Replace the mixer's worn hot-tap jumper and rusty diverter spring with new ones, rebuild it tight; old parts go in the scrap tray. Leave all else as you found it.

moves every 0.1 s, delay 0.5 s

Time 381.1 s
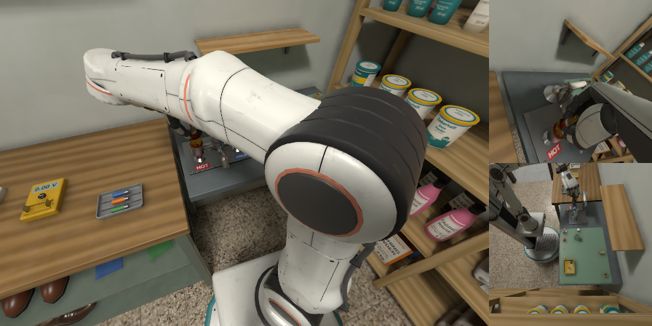C549 R460604376505600506559492580013t521551676i534586678m509584677r486561580l469559572e521531278 E483549

R501504500
R501505500
hold
R501499500
hold
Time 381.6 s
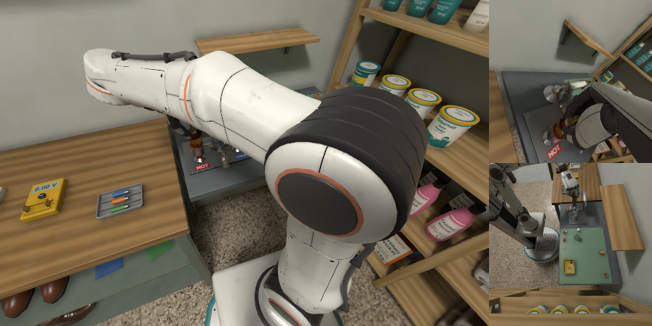C549 R460604376505600507559492580012t521551676i534586678m509584677r486561580l469559572e521531278 E483549

hold
hold
hold
hold
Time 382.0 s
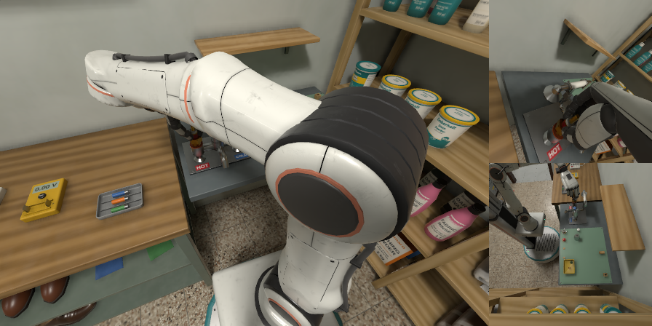C549 R460604376505600507559492580012t521552676i534586678m509584677r486561580l469559572e521531278 E483549

hold
hold
hold
hold
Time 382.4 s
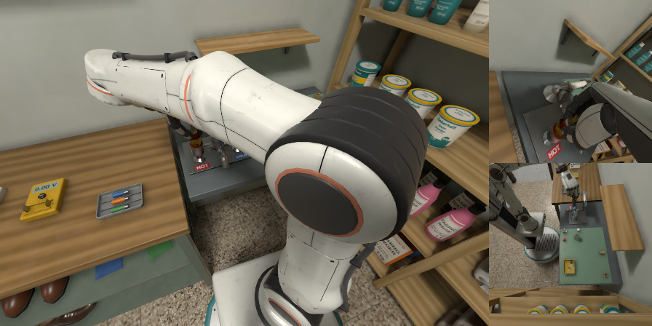C549 R460604376505600507559492580012t521551676i534586678m509584677r486561580l469559572e521531278 E483549

R501500499t502510497m500494498
R501501499t501504499i499497499m500498499
Rt500499500i500501500m500501500
R501500500i500501500m500501500
R501500501t500498500i500501500m500501500
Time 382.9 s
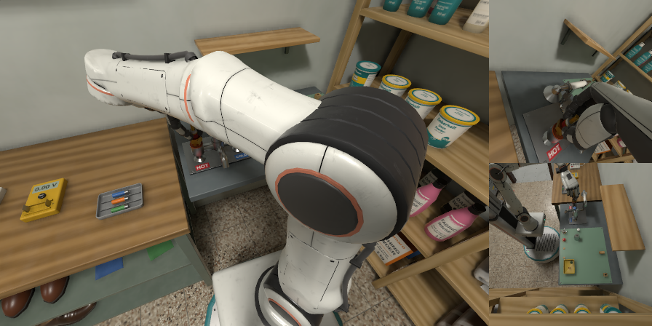C549 R460604376505600507559492580012t521551676i534586678m509584677r486561580l469559572e521531278 E483549

R502501502499500501500t500498500i500502500m500502500
Rt500498500
hold
Rt500498500
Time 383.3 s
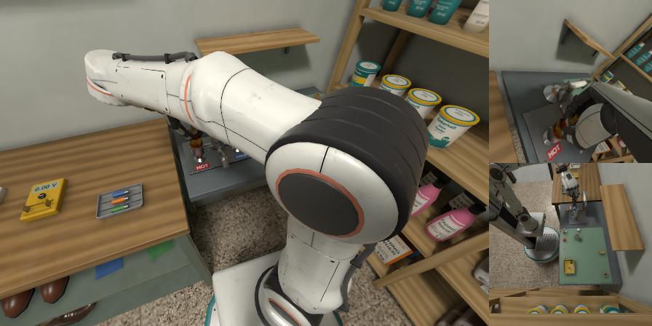C549 R460604376505600507559492580015t521550676i534587678m509586678r486561580l469559572e521531278 E483549

Ri500498500
hold
hold
R501498499
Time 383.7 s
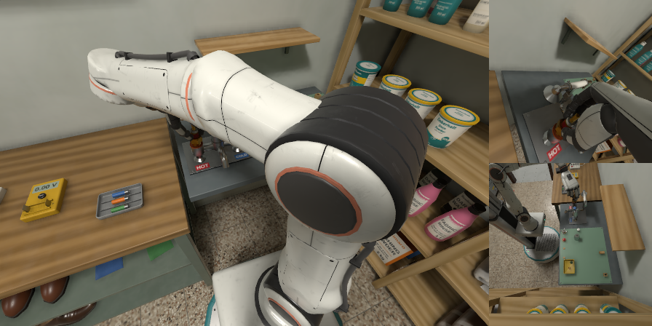C549 R460605377504600506559493580018t521549676i534589678m509588678r486561580l469559572e521531278 E483549

R501498498r501500500l499500500
R501498498
hold
Rt500501500r499500500l501500500
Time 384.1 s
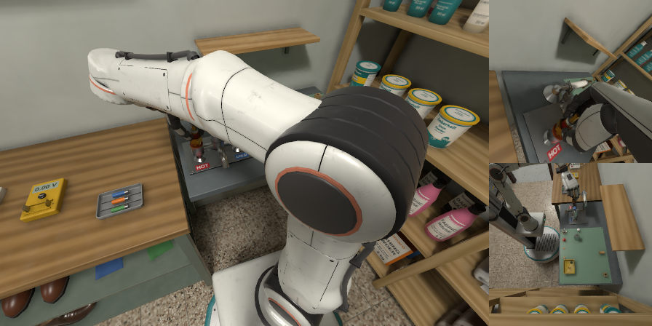C549 R460605377504600506559493580019t521548676i535588678m509588678r486561580l469559572e521531278 E483549

hold
Rt500502500
hold
Rt500499500i499497500m500498500r500497514l502496513
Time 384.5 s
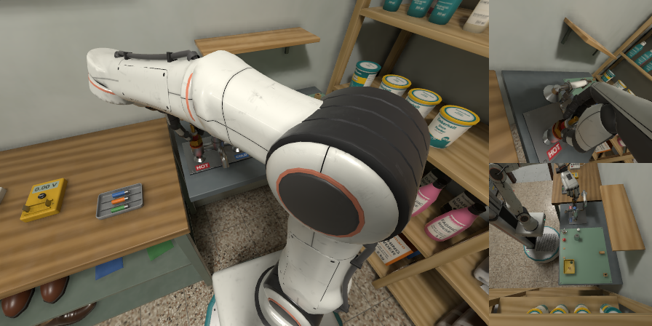C549 R460604376504600506559493580020t521546676i534587678m509588678r487561580l468559572e521531278 E483549

Rt500498500i499495500m500496500
Rm500496500
Ri500501500m500496500
Rm500495500
Rt501503499i499497499m500499499l500500499
Rt501508498i499493498m500497498r500500496l500500497
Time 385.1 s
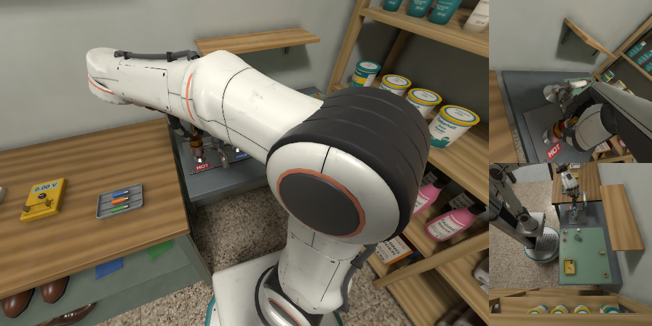C549 R460604376504600506559493580019t521546676i534586678m509586678r486557591l470555582e521531278 E483549

Rt501512497i499491498m500496497l501500496
Rt501509498i499494498r500500496l501501496
Rr500500496l501501496
Ri499494498r500500496l501501496
Rr500501496
Rr500501496l500501497
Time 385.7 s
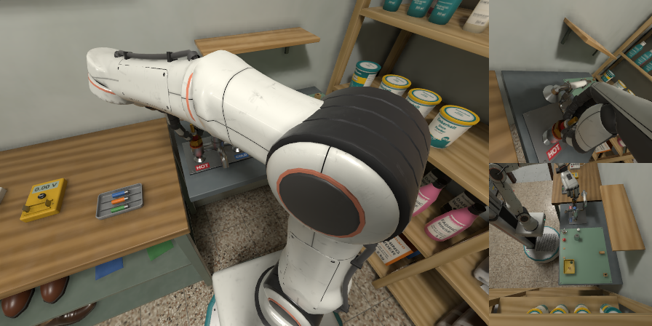C549 R460604376504600506559493580016t521547676i534584678m509583678r486558591l470555583e521531278 E483549

Rt501506499i499495499m500497499
Rt500502500i500498500m500499500r500500501l500499500
R500500499t500499500i500501500m500501500l500499502
Rt500499500m500501500r500499502
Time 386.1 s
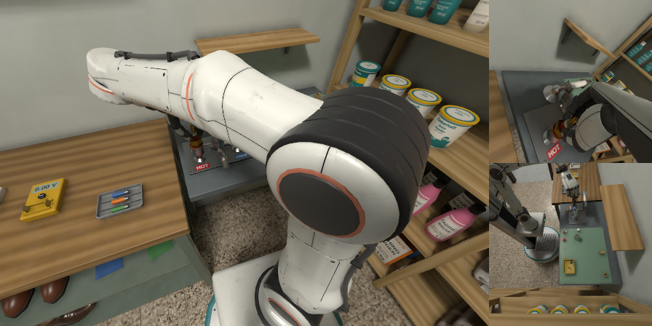C549 R460604376504600506559493580015t521547676i534584678m509583677r486557586l470557578e521531278 E483549

R501500500t500498499i500502499m500501499l501500501
R501500501t500499500
R501501502t500499500
hold
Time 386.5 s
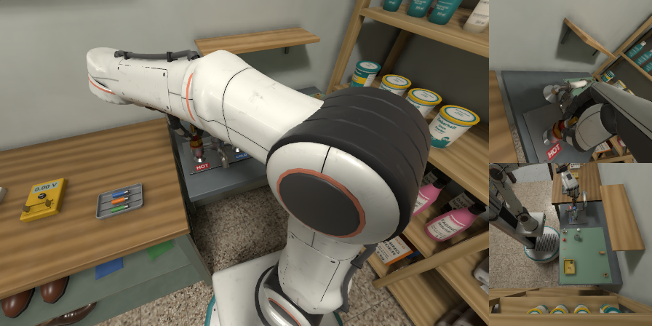C549 R460604376504600506559493580017t521547676i535585678m509584678r487558585l470556577e521531278 E483549

hold
Rt500501500
hold
R502499497
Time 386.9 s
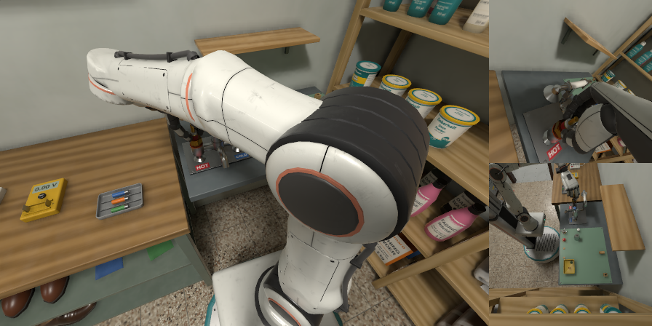C549 R460605377504600506559493580020t521545676i535587677m509585677r487557586l470556578e521531278 E483549

R507501485
R511502477
R514501494t500501500i499496500
R511500517i497490498
R497500526i498492499
R482500520t500499500i499500500m500503501r500500503l500500502
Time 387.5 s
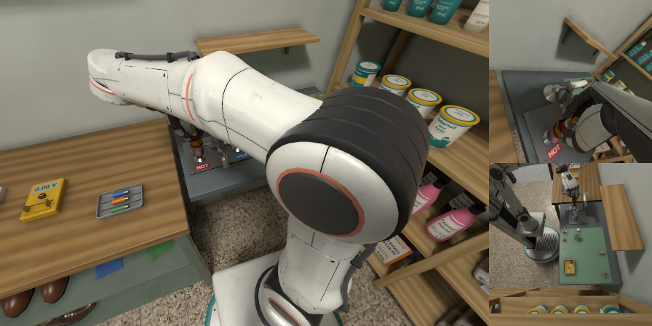C549 R461605374504600506559493580021t521545676i535590678m509585677r487557586l470556578e522531276 E483549

R475500502t507503500i500503500
R477500486t513507500l500500502
R501500475r499500502l500500502
R525500474t501501500m500493498
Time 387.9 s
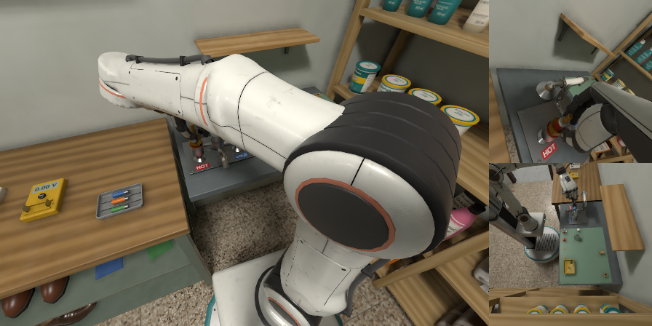C549 R464605378504600505559494580021t515543676i534585678m509585677r487557586l470556578e522531277 E483549

R528500493t498499500m499488496
R518500516t498499500i497489498m500496498
R498500526i499492499m499500500
R483500519t500499500i500499500m500502501r500500502l501499501
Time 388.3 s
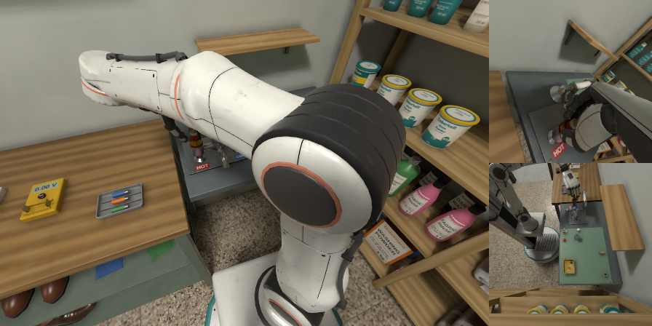C549 R457605374505600506559492580026t523546676i534589678m510598680r486557589l470556580e520531278 E483549

R475500502t505503500
R478500486t509507499l501500501
R502500475i500501500
R525500474t500501500m500494498
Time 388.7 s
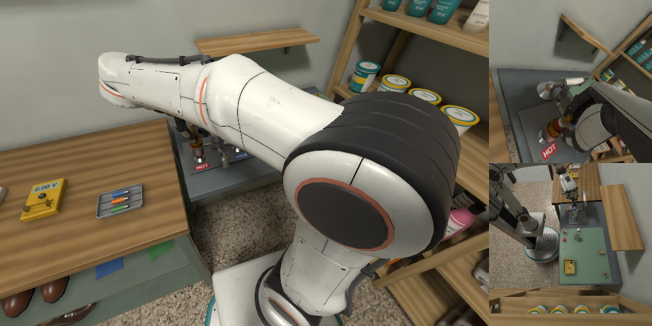C549 R463606378504600505559494580024t517542677i533587678m509587677r486557590l469556581e522531277 E483549

R529500493m499489497
R519500516i497490498
R498500525i499493498m500499500
R482500520i500499500m500501501r500500501l500500501
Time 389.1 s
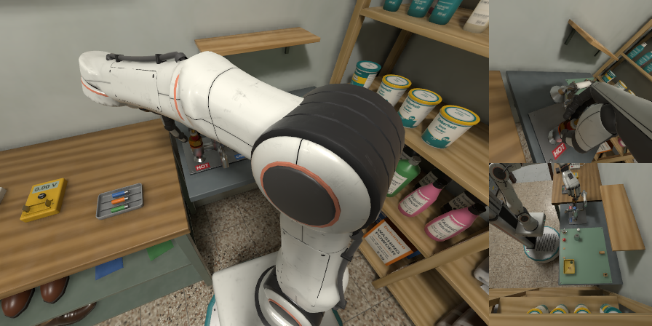C549 R457605374505600506559492580027t522545676i534589678m510598680r486557592l470556582e520531278 E483549

R475500502
R478500486t509507499m500501500
R503500474
R525500474t501500500
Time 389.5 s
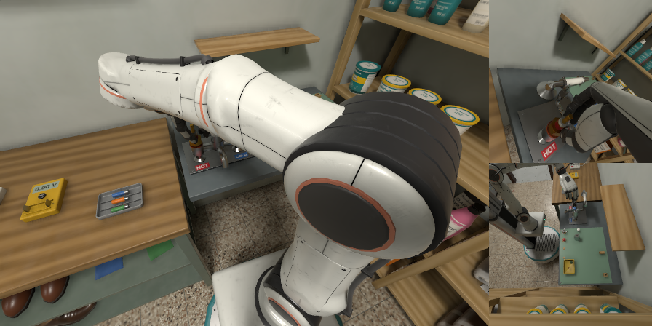C549 R463606378504600505559494580024t516542677i533588678m509587677r486557592l470556583e522531277 E483549

R528500494m499489497
R518500516i497490498m500496499
R499500525t499500500i498493498m500499500
R483500520t499500500i500499499m500501500r500500501l500500501
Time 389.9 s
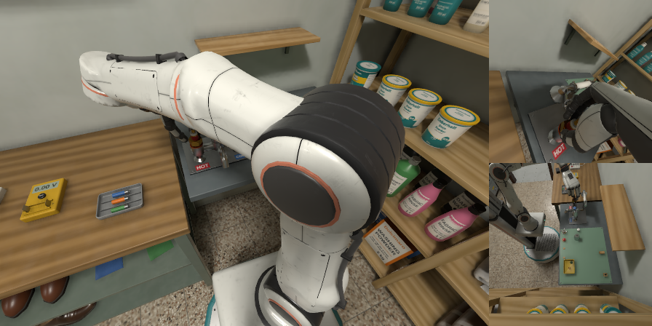C549 R457606374505600506559492580027t522545676i534589678m510598680r486557593l470556583e520531278 E483549

R475500502i500501500
R478500485t509508499m500501500
R502500474
R525500474t501501500l501500500
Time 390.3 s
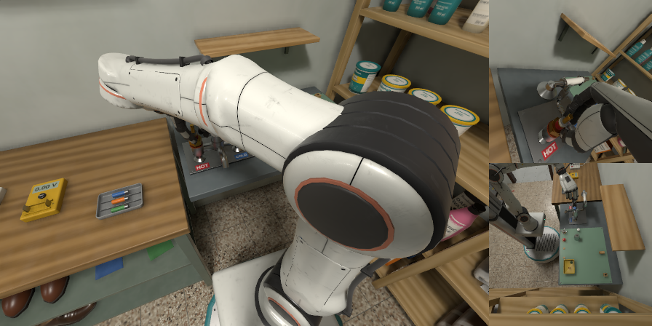C549 R463606378504600505559494580025t517541677i533588678m509587678r486557593l470556583e522531277 E483549

R528500494t499499500i500499500m499489497
R518500516i498489498
R499500525i499492498m500499500
R483500519i500499499m500501500
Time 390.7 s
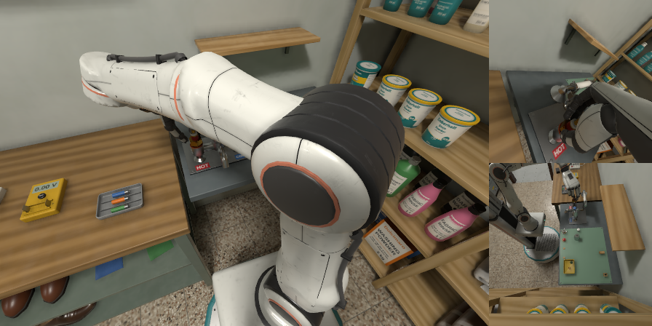C549 R457606374505600506559492580027t522545676i534590678m510598680r486557594l469556584e520531278 E483549

R476500502i500501500
R478500486t508507500
R502499475t503504500
R525499474t500501500
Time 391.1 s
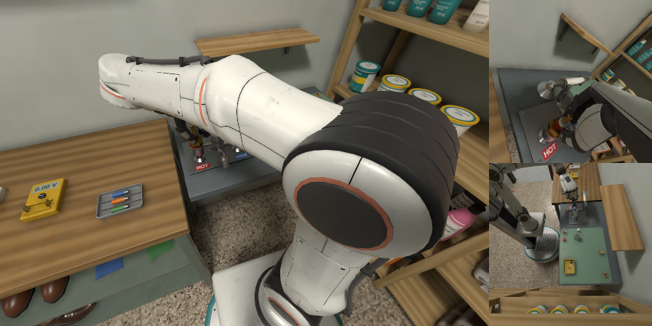C549 R463606378504600505559494580025t517542677i534587678m509587678r486557594l470556584e522531277 E483549

R528500494m500489497
R518500516i497489498
R499500525i498493499m500499500
R483500519i500499500m500501500
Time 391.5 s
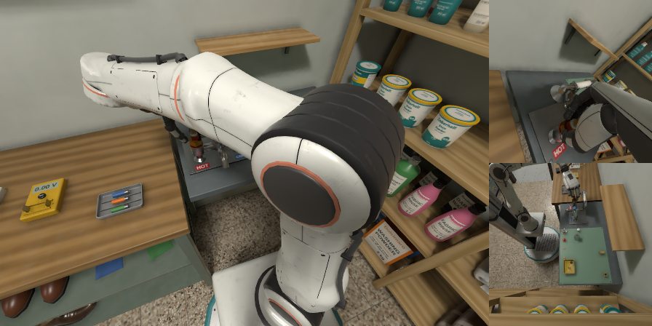C549 R457606374505600506559492580028t522545677i534589678m509598680r486557594l470556584e520531278 E483549

R475500502
R479500486t509507499i501502500
R503500475i500501500
R524499474t501501500
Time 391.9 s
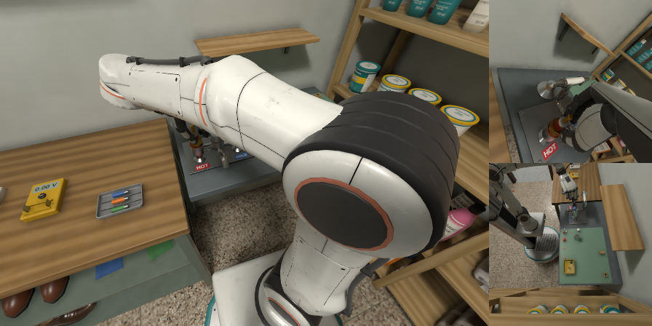C549 R464606378504600505559494580024t517542677i533587678m509587677r486557594l470556584e522531277 E483549

R528500494t499500500m499489497
R518500516i497489498m499496499
R499500525i499493498m500500501
R483500519i500499500m500501501
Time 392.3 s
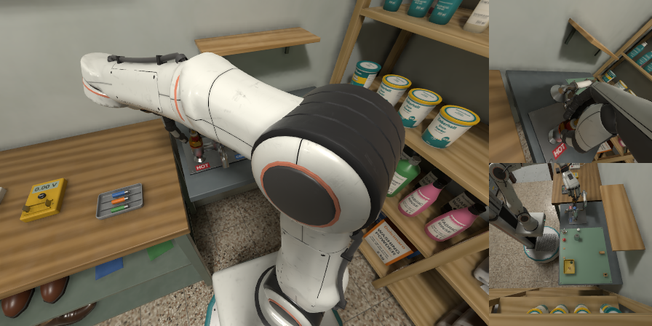C549 R458606374505600506559492580027t523545676i534589678m510597680r486557594l470556584e520531278 E483549

R475500502
R478500488t509507500
R498500489t504504500i500501500
R515500497t500501500m500495498
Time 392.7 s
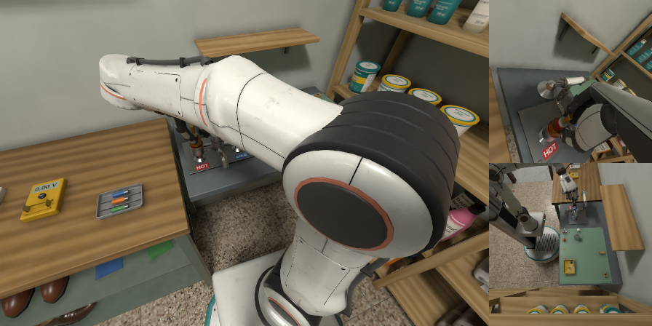C549 R463606378504600505559494580025t517541677i533587678m509587678r486557594l470556584e522531277 E483549

R515500500t499500500m500493497
R507499500m500496498
Rt499499500m500499500
Rm500501501
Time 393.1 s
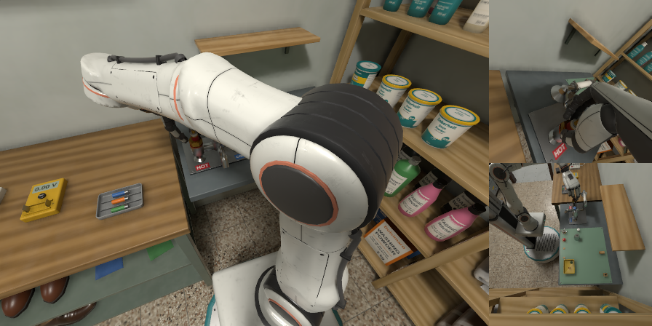C549 R457606377505600506559492580025t523545677i534588678m509595680r486557594l470556584e518532279 E483549

hold
hold
R507500485
R512500476
R514499493
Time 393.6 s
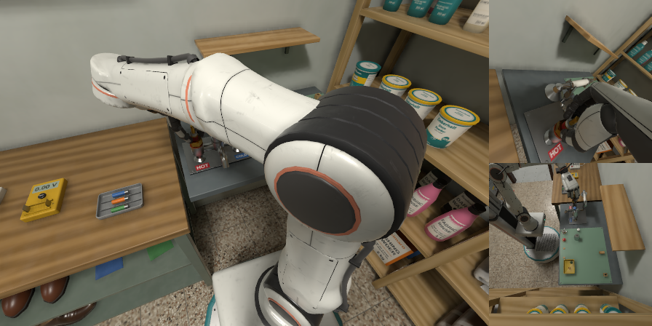C549 R460607377504600506559493580023t521544677i534589678m509588678r486557594l470556584e520531278 E483549

R511500517i499492498
R497501526i499495499
R482500520i500499500
R475500502t505503500
R478500486t510507499
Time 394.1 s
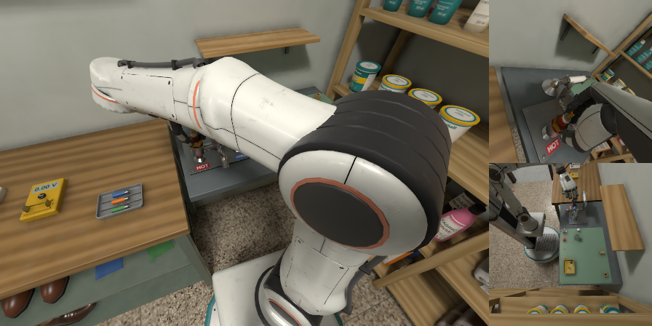C549 R463607372504600506559493580026t521544677i535595679m509589678r486557594l470556584e525531274 E483549

R502500475t505505499
R524500474t501501500m499493498
R528500494t499499500m499487496
R518501516
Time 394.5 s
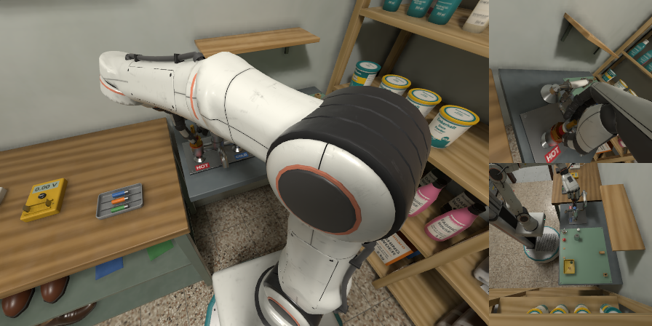C549 R460607380504600505559494580028t515539677i533588678m509589678r486557594l470556584e518532280 E483549

R498500525i498494498m500500499
R483500519t499500500i500499500m500502500
R475500502
R478500485t509508500
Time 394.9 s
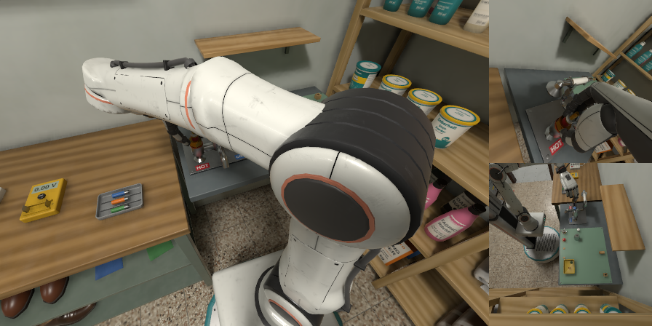C549 R462607372504600506559492580027t523545677i536596680m509590679r486557594l470556584e525531274 E483549

R502500474
R525500474t501501500
R528501494t499499500m499489498
R518501516m500496499
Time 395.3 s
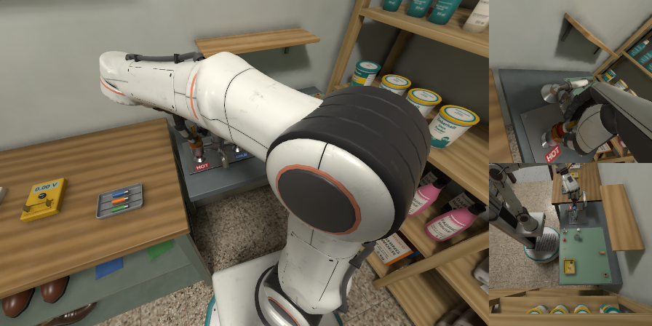C549 R460607380504600505559494580028t516538677i533588678m509588677r486557594l470556584e518532280 E483549

R499500526i498493498m500499500
R483500519i499499499m500501500
R475500502t504504499i500501500
R478500485t509508499
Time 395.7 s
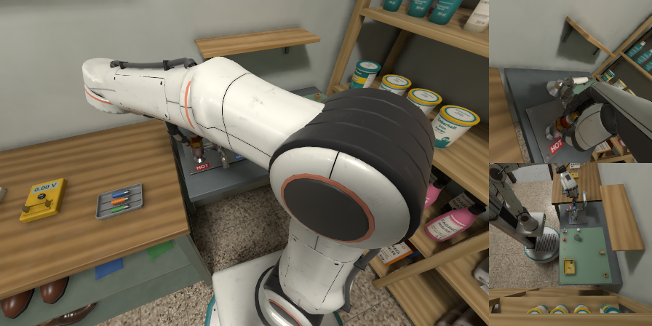C549 R462607372504600506559492580027t523545677i536597680m509590678r486557594l470556584e525531274 E483549

R502500475
R524500474t501501500
R528501494t499499500m499490497
R519500516i497489498
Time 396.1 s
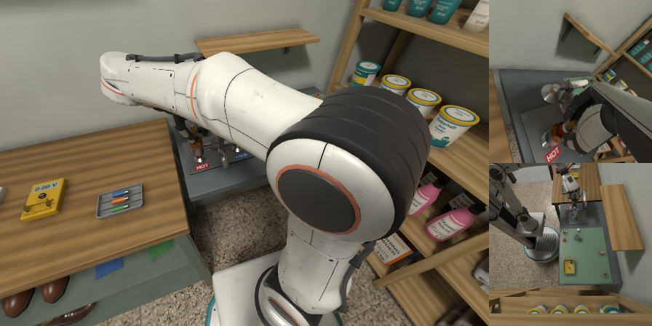C549 R460607380504600505559494580028t516539677i533587677m509588678r486557594l470556584e518532280 E483549

R499499525i499493498m500499500
R483500519i500499499m500501500
R475500502i500501500
R477500488t509508500
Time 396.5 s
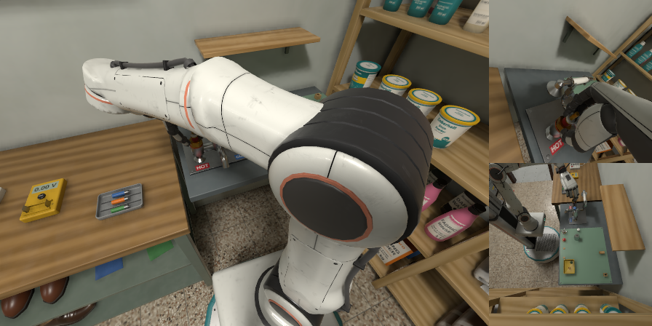C549 R462607372504600506559492580027t522545677i535597680m509589678r486557594l470556584e524531275 E483549

R497500488
R515499497t501501500
R515500501t499500500m500492498
R507499500t499499500
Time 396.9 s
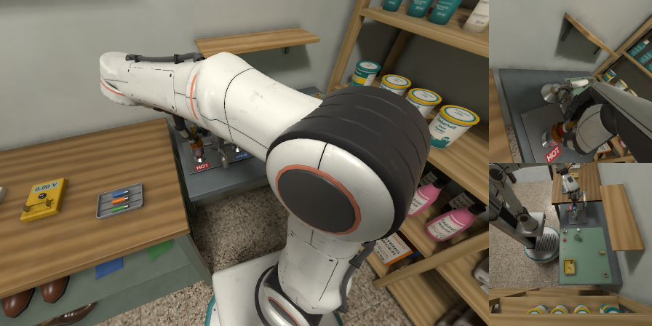C549 R460607380504600505559494580028t515538677i534587677m509588678r486557594l470556584e518532280 E483549

Rm500499500
Rm500501500
hold
hold
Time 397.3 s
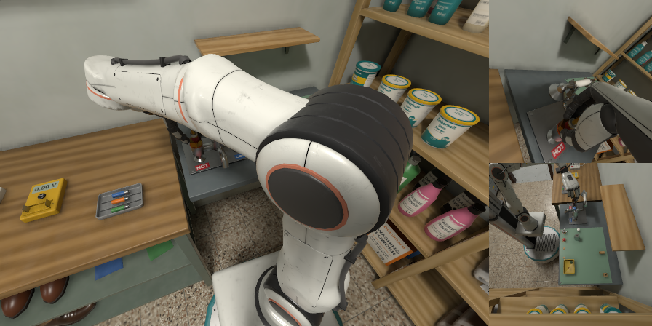C549 R460607377504600506559493580023t522545677i534589678m509590678r486557594l470556584e520531278 E483549

Rt499494499i500505500m500506500
R501500500t499487499i500511500m500511500
R501501500t499486499i500511500m500511500
Rt500493500
R501501499i500503500
hold
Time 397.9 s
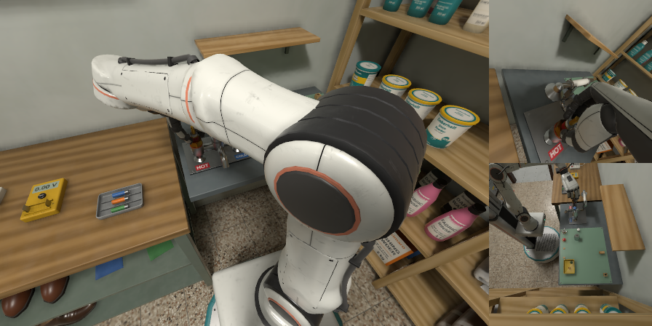C549 R460607377504600506559493580023t522544677i534589678m509589677r486557594l470556584e521531278 E483549

R501502499500497499500
R500503499501493498500
R500505499501490498500
R500506499501487498500
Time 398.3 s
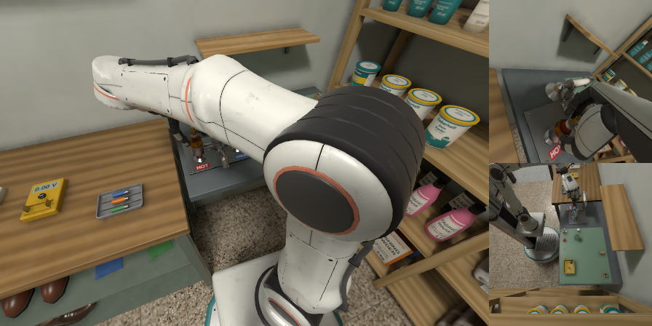C549 R460608377504600506559493580048t521531676i534600678m509600677r486557594l470556584e520531278 E483549

R501506499501489498500
R501504498501492498500
R501501499501495499500
hold
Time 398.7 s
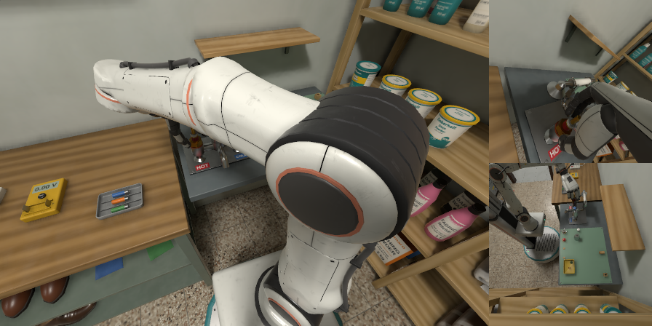C549 R460609377506600507553491584048t521531676i534601678m509601677r486557594l470556584e522531277 E483549

hold
hold
Rt501505500i500496500m500496500
hold
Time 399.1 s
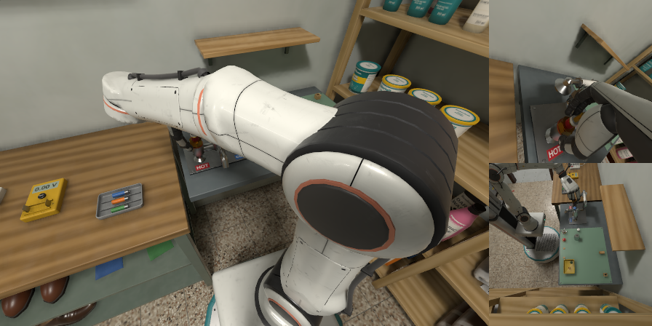C549 R460612376508599509540489591048t521531676i534601678m509601677r486557594l470556584e525531275 E483549

Ri500496500m500496500
Rt500503500i500496500m500496500
Rt500503500i500496500m500496500
Ri500496500m500501500
Rt500499500i500501500m501500500
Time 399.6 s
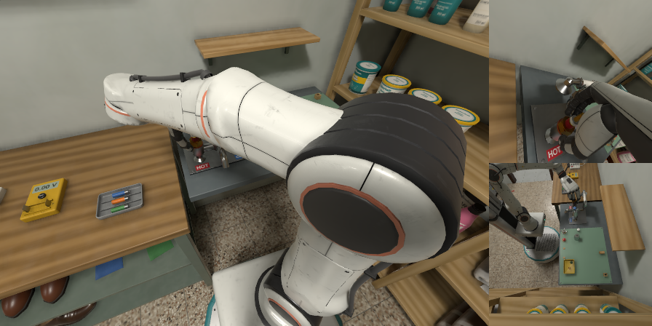C549 R460612377508599509539488591044t521534676i534599678m509599677r486557594l470556584e525531274 E483549

Rt501514496i499493498m500492497r500500498l500500499
Rt502527492i498487496m499485495r500500496l500500496
Rt502529491i498485496m499485495r500500496l501501496
Rr500500496l501501496
Rr500500496l501501497
Rt503530491i498485496m500486495r500501496l501501497
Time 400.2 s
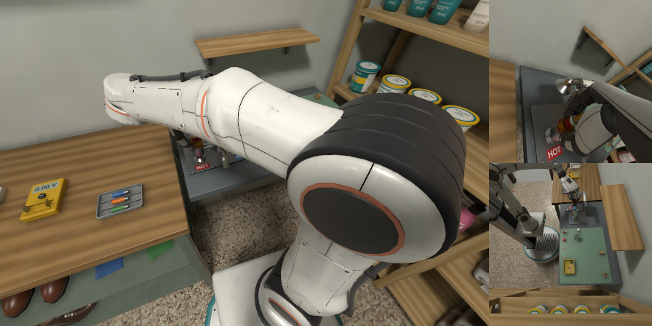C549 R460612377508599509539488591035t522538676i534594678m509595678r486557593l470556584e525531274 E483549

Rt503534489i498482495m500484494r500501496l500501497
Rt504538486i497480494m500482493r500501496l500501497
R500499500500503500500t504540485i497479493m499481492r500501496l500501497
R500499500500509500500r499501496l500501497
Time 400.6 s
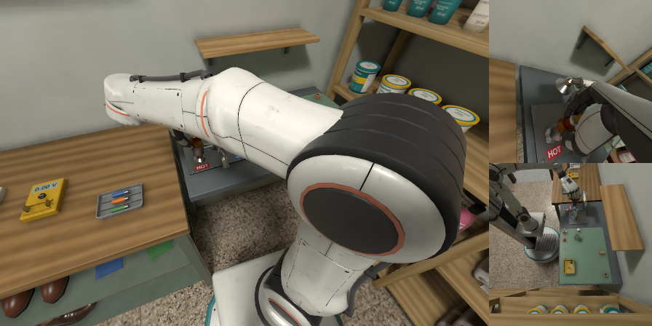C549 R460612376508599509540489591032t521540676i533593678m508593677r486557588l470557579e525531274 E483549

R500499501500514500500t504534489i497482495m500484494l500501497
R500499501500518500500t505531490i497483495m501486495r499502498
R501499501500519500500t507536487i497482494m500484493
R501500501500520500500t508540485i497480493m499482492r500502499
